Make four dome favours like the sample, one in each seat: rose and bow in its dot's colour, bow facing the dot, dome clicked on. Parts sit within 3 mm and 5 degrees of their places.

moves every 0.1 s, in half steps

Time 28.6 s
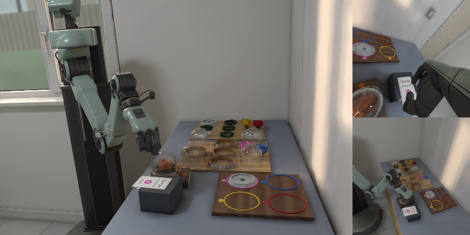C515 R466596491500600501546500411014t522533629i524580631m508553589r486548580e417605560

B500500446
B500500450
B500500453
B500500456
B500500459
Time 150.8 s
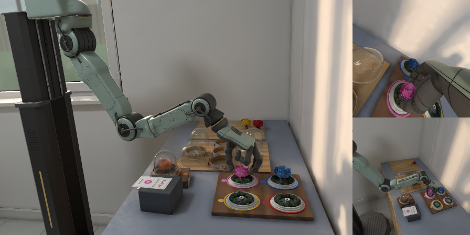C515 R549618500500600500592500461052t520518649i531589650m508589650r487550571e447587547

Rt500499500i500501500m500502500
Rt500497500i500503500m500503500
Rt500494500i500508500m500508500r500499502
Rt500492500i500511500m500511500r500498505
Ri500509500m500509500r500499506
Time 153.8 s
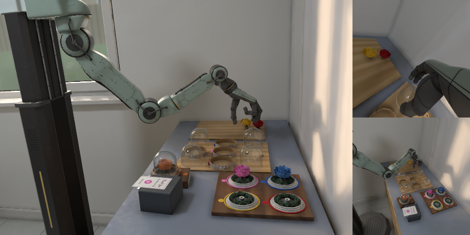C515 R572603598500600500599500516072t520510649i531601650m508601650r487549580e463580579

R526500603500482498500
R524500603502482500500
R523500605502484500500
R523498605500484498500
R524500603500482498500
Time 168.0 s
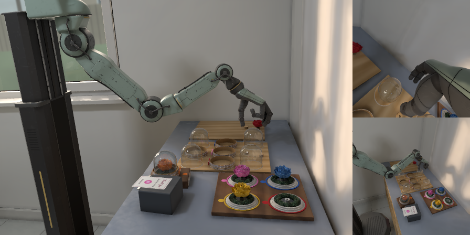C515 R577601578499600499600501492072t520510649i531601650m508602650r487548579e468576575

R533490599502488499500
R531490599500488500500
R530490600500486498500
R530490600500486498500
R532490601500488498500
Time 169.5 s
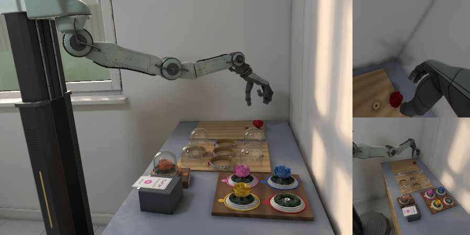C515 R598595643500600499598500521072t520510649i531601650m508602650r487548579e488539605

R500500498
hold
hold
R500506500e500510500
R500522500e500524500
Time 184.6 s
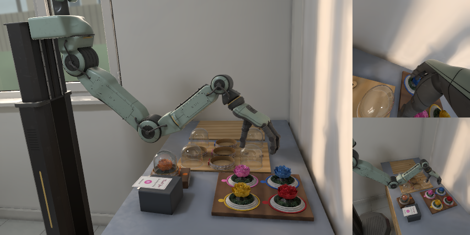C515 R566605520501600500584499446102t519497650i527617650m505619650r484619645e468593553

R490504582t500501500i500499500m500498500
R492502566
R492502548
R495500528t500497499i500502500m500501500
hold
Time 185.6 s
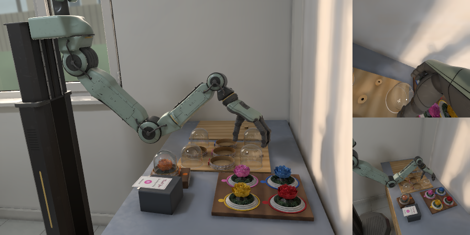C515 R564606536500600500584500446105t519494649i527618650m505618650r484619645e466596561

R503522503
R502536500
R500546500
R500550500
R500546500
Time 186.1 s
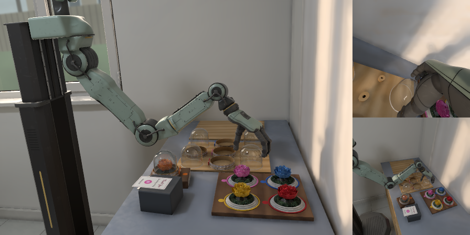C515 R565617537500600500584500446105t519494649i527618650m505618650r484619645e462599562

R500540500
R500528500
R500514500
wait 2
Rm500499500r500499500
Rt500504500i500497500m500495500r500495500
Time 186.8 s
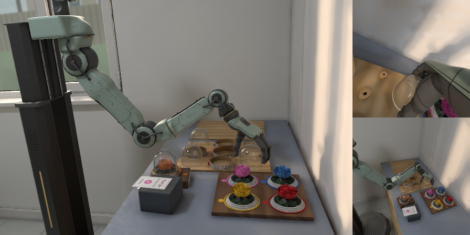C515 R565623537500600500584500446105t519494649i527618650m505618650r484619645e460601562

hold
Ri500497500m500495500r500495500
Rt500503500i500497500m500495500r500495500
Rt500503500m500495500r500495500
Rt500503500i500497500m500495500r500495500
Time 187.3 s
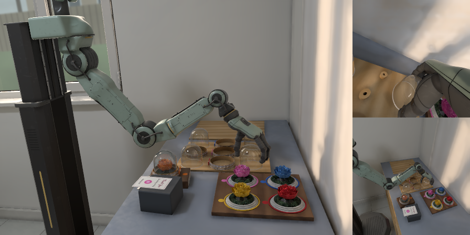C515 R565623537500600500584500446092t519500649i527613651m506610650r484610645e460601562

Rt500503500m500495500r500495500
Rt500503500i500498500m500495500r500495500
Rt500498500i500498500m500501500r500495500
Ri500498500r500495500
Ri500498500r500495500
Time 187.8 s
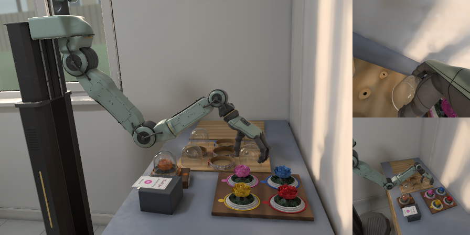C515 R565623537500600500584500446090t520500649i527610650m506608650r484602645e460601562

Rt500499500i500498500r500495500
Rt500499500i500498500r500495500
Ri500498500r500495500
Rt500499500i500498500r500495500
Ri500498500r500495500
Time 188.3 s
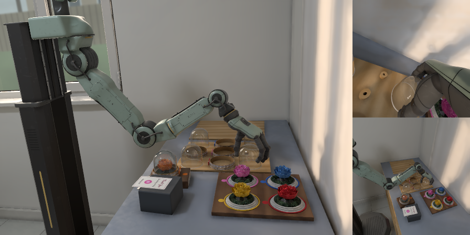C515 R565623537500600500584500446091t519498649i527607650m506609650r484595645e460601562

Rt500499500i500497500r500501500
hold
Ri500497500r500502500
Ri500497500
Rt500499500
Rt500501500i500502500r500506500
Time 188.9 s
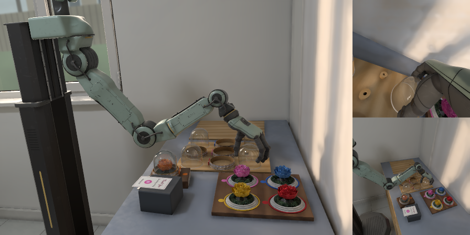C515 R565623537500600500584500446091t519496649i527602650m506609650r484596645e460601562

Rt500505501i501500500m500499500
Rt500506501i500499500m500498500
Rr500501500
Ri500497500
R500488500r500499500
R500470500
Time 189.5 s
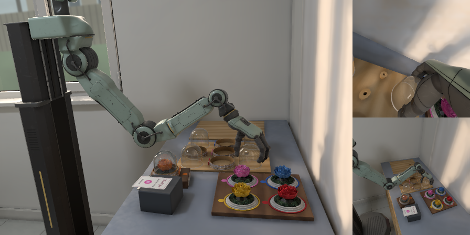C515 R565622537500600500584500446087t519499649i527604650m506607650r484601645e460601562

R500450498
R499436496
R501432486
R504436474
R507448454
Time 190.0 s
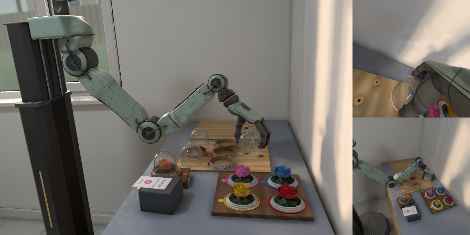C515 R565605533500600500584500446087t519499649i527603650m506607650r484601645e467595560

R508462434
R511478416
R512492402
R513498398
R514500396
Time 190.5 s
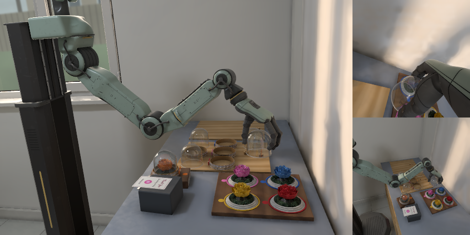C515 R568600510499600501584501446086t519500649i527603650m506607650r484601645e471587547

R514500396t501503500
R514500396
R514498396i500497500m500499500r500499500
R513500398t500503500
R515502401i500496500m500498500
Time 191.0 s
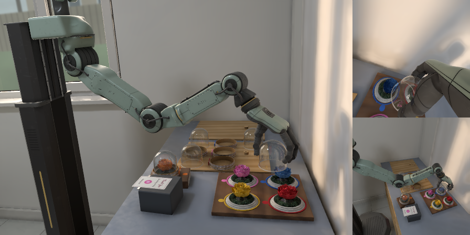C515 R572600481499600501584501446085t520500649i527603650m506606650r484600645e474574531

R513506406r500499500
R511518422
R509530440t500504501i499496500m500499500
R506544460r500499500
R504554476
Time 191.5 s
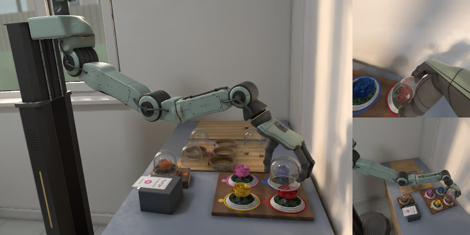C515 R574606462499600501584501446084t520501649i527602650m506605650r484599645e476561521

R502552490t500504500
R503540497i500496500r500499500
R502522500
hold
R500500502
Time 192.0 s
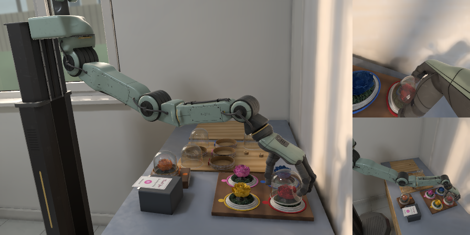C515 R575615460500600500584500446085t520499649i527603650m506605650r484598645e476561521

hold
R500502500
R504508499
R507514496
R505516497
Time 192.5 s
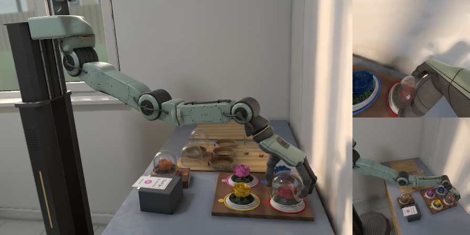C515 R576617460500600500584500446085t520499649i527603650m506605650r484598645e476560520

R500514498
R500510500
hold
hold
hold
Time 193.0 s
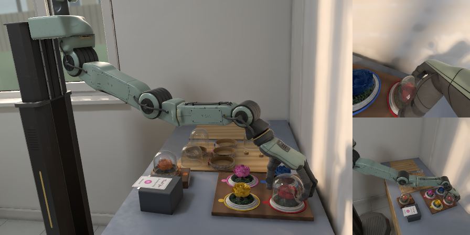C515 R576619459500600500584500446086t520499649i527603650m506605650r484598645e477559520

hold
Rt500504501i500497500
Rt500501500i500499500
Rt500499500i500501500m500501500
Rr500501500
Rt500499500i500501500m500502500r500502500
Rt500499500i500501500m500502500
Rt500497500i500504500m500504500r500504500
Rt500494500i500510500m500509500r500509500
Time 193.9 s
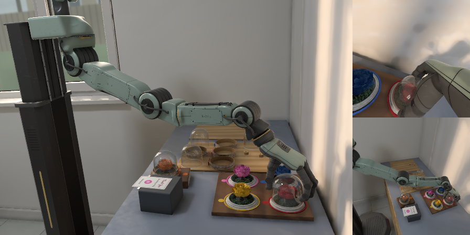C515 R576619460500600500584500446091t519496649i527605650m505607650r484600646e477559520

Rt500494500i500512500m500511500r500513500
Rt500498500r500513500
R500496500r500511500
R500484500i500501500r500506500
R499468504t500501500
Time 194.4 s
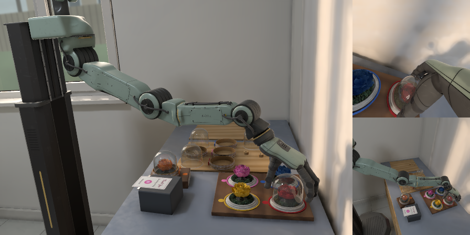C515 R576618459500600500584500446107t519492649i527618650m505618650r484618646e477559520

R499450512t500501500
R500442525t500502500
R501452544500496502500
R501468562500492502500
R502484581500488500500
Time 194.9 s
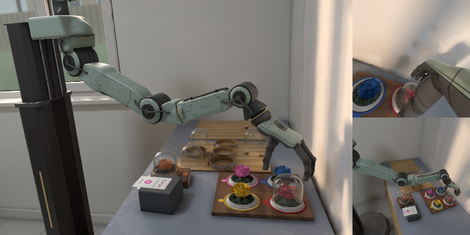C515 R576605469500600499586500448105t519494649i527618650m505618650r484619646e476566525

R503496596502484500500
R501502603501484502500
R502502606501484502500
R502504606502484500500
R502502606502484500500
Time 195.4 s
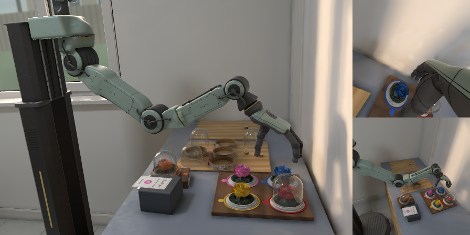C515 R576604496501600499592499461105t519494649i527618650m505618650r484619646e474579538

R502504606502486500500
R502504606502486500500
R502502606501486502500
R503502604501486502500
R503502604500484500500
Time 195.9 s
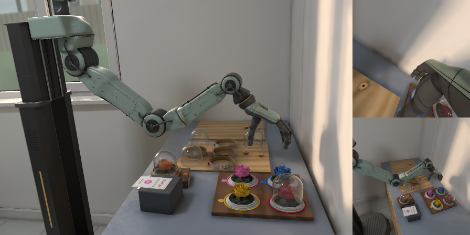C515 R577605523500600500596500473105t519494649i527618650m505618650r484619646e473586551

R503502604500484500500
R503500604502486500500
R503502604502486500500
R503502604502486500500
R503502604502486500500
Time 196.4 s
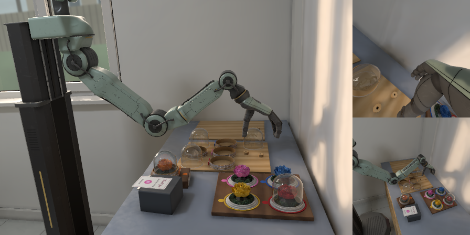C515 R578605552500600500599500487105t519494649i527618650m505618650r484619646e473590563

R501502603500484500500
R501502601500484500500
R501502595502488500500
R501502585502490500500
R501500562500490500500
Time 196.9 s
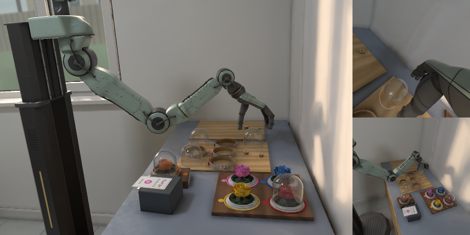C515 R578606582500600500600500501105t519494649i527618650m505618650r484619646e473590575

R500500539
R500500516502498500500
hold
R500500498
hold
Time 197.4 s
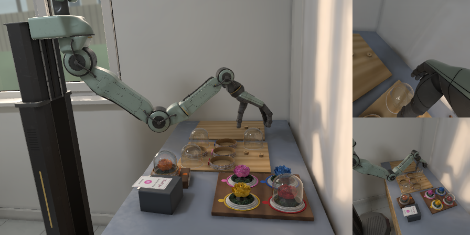C515 R578606587500600500600500503105t519494649i527618650m505618650r484619646e473590577

R500502500
R500510498
R500524498
R500540498
R500548500
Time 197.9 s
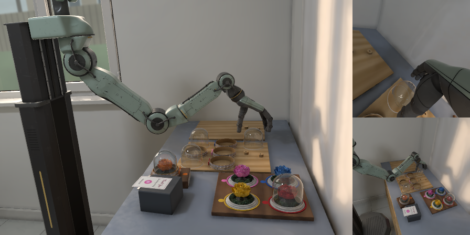C515 R578613586500600500600500503105t519494649i527618650m505618650r484619646e472592577

R500548500
R500546500
R500536500
R500524500
R500512500
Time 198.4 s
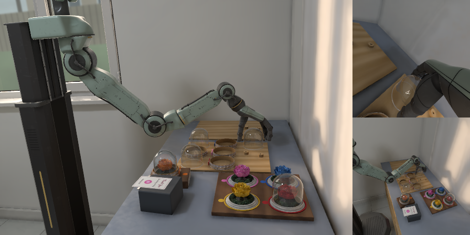C515 R579623587500600500600500503105t519494649i527618650m505618650r484619646e468595577

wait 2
Rt500502500i500499500m500498500r500499500
Rt500505500i500496500m500495500r500496500
hold
Rt500504500i500497500m500495500r500496500
Rt500504500i500497500m500495500r500496500
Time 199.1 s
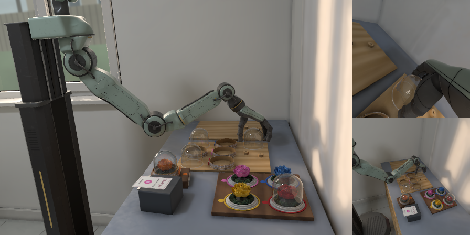C515 R579623587500600500600500503095t519499649i527614650m506613650r484615646e468595577

Rt500504500i500497500m500495500r500496500
Rt500504500i500497500m500495500r500496500
Rt500504500i500497500m500495500r500496500
Rt500499500i500497500m499500500r500496500
Ri500496500m500501500r500495500
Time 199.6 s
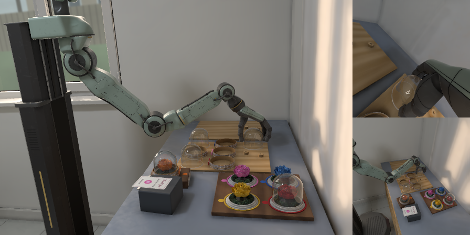C515 R579623587500600500600500503086t520503649i527609650m505608650r484609646e468595577

Rr500495500
Ri500496500r500495500
Rt500503500i500501500m500499500r500499500
Rt500507501i500499500m500498500
hold
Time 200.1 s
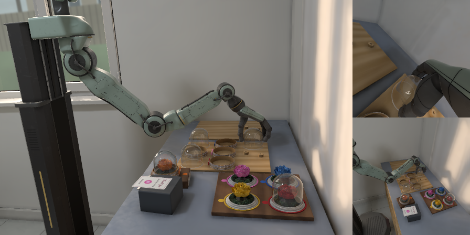C515 R579623587500600500600500503087t520502649i527608650m505608650r484603646e468595577

Rt500505500i500497500m500498500
R500496500r500499500
R500484498
R500470492t500504500i500496500m500497500
R501462473500502500500t500505500r500499500
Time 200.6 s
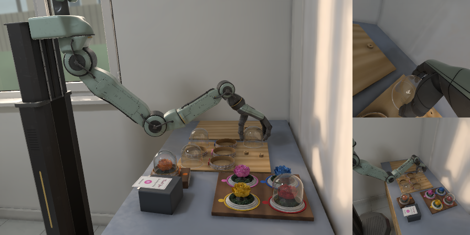C515 R579619586500600500600500503084t520504649i527607650m505607650r484603646e469594576

R502460451500506500500
R503468424500508500500
R503478406500510500500t500506500i500496500m500497499r500498500
R505484400500510500500
R505482398500510500500
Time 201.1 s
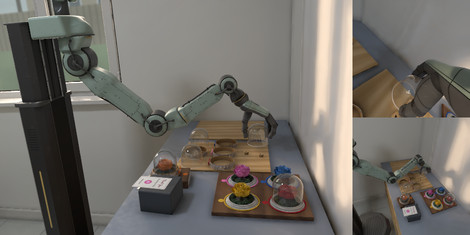C515 R579611565500600500600500496082t520505649i527606650m505606650r484601646e472591567

R503482398500512502500
R503482398498512501500
R504482396498512500500
R504482396500512500500
R503484398500510500500
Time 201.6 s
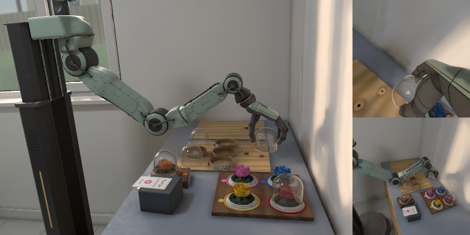C515 R580607536499600500599501485081t520506649i527605650m505606649r484601646e475586554

R505482398499510498500t500506500i500495500m500497500r500499500
R503482400498512500500
R503482400498512500500
R504484402498512500500
R505492408500512500500
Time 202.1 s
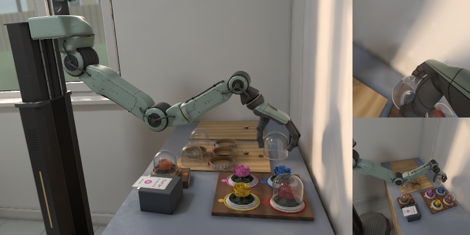C515 R581602511500600500597500475080t520506648i527605650m505605649r484600646e477577541

R503508424500510500500
R502526443499506498500
R501542463
R501552480
R500548492
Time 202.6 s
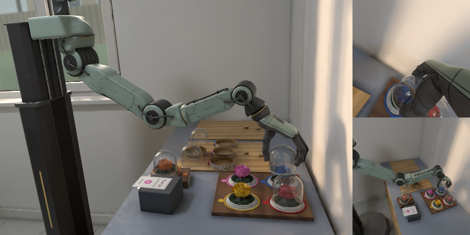C515 R582610494500600500595500470080t519505648i527605650m505605649r484600646e477573535

R499536498
R500518500
hold
hold
hold
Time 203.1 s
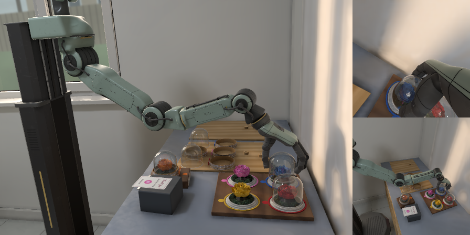C515 R582615493500600500595500470083t519503648i527605650m505606650r484600646e476575535

R501508502
R501516502
R502518500t502509501i500495500r500499500
R502514500
R500508500
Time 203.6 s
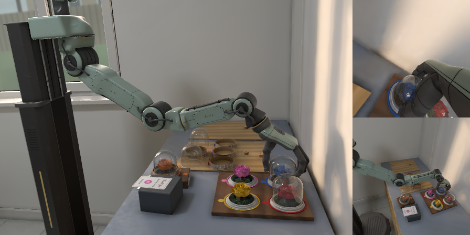C515 R582619493500600500595500470084t521502648i527606650m505606650r484599646e476575535

hold
hold
Rt499509500i500496500m500497500
Rt500504500i500498500m500499500
Rt500499500i500500501m500501500
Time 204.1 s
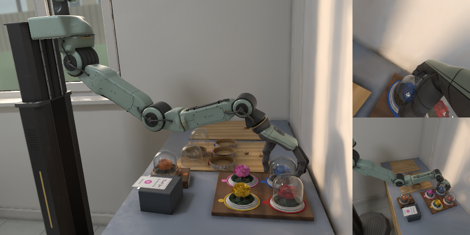C515 R582619493500600500595500470085t521502648i527606649m505606650r484599646e476575535

Ri500501500r500501500
Rt500499500m500501500
Rt500499500i500501499m500501500r500502500
Rt500498500i500502500m500502500r500503500
Rt500495500i500506500m500506500r500507500
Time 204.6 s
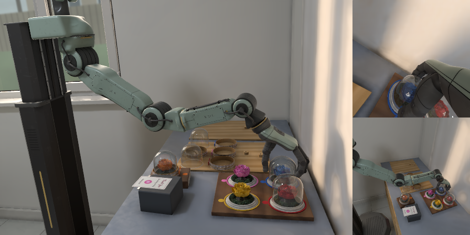C515 R582619493500600500595500470089t521500648i527608649m505608650r484601646e476575535

Rt500493500i500509500m500509500r500513500
Rt499495500i500508500m500508500r500516500
Rm500505500
hold
Rt500501500
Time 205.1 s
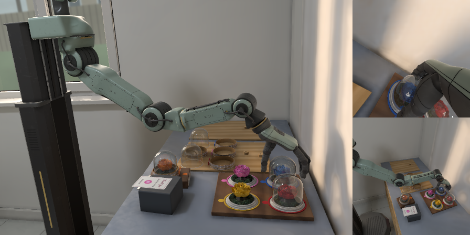C515 R582619493500600500595500470106t520493648i527618649m505618650r484619646e476575535

R500492500
R500484500
R500478500
R500478500
R500484500
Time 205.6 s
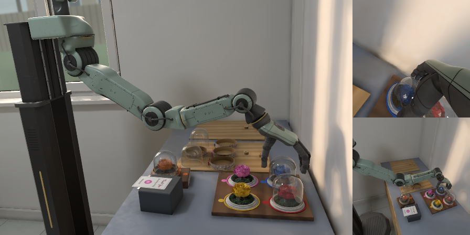C515 R582614493500600500595500470105t520494648i527618649m505618650r484619646e476575535

hold
R500498500
hold
hold
R500494500e500492500
R500480500e500478500
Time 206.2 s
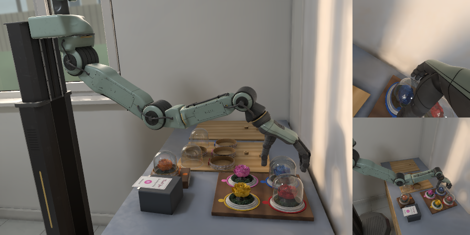C515 R582613493500600500595500470105t520494648i527618649m505618650r484619646e476574535

R500464502e500464500
R500452502e502456500
R500446500e502454499
R500450500e502456499
R500456500e500456500
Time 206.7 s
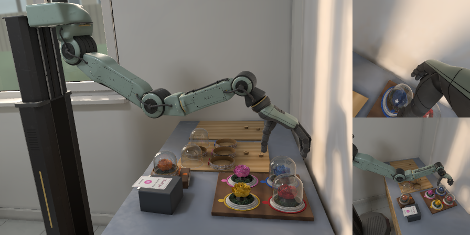C515 R582599493500600500595500470105t520494648i527618649m505618650r484619646e477562535

R500462500e500458500
R500472500e500462500
hold
hold
hold
